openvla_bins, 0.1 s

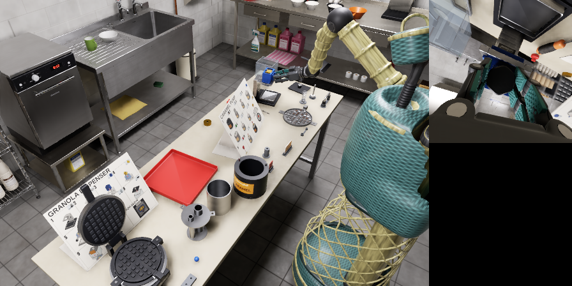R 412 -430 2121, -80 4 60, -41 69 -59, 43. Base. Camera 2077, -1 -75 -66

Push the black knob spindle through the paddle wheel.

128 129 128 124 129 129 75 128 128 128
